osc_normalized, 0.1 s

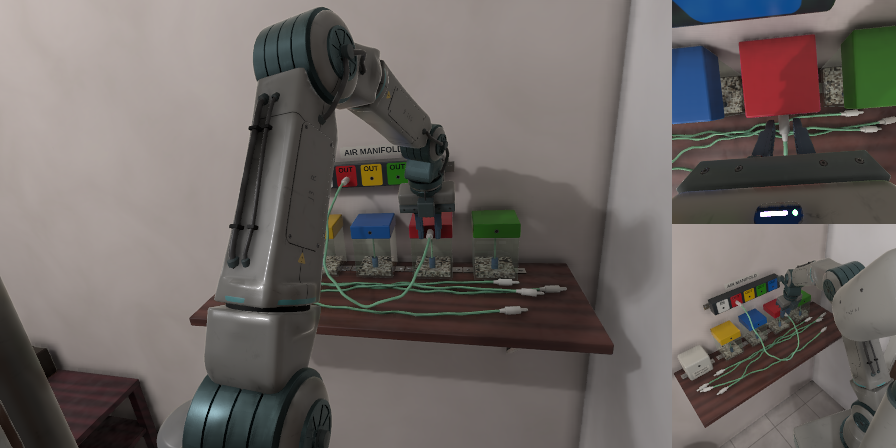R 644 87 128, 30 11 -95, 36 -93 0, 25. Camera -108 -260 459, 73 59 -33, 59 -80 -12

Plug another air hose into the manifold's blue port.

[-0.026, -0.018, 0.044, 0.000, 0.000, 0.000, 0.55]
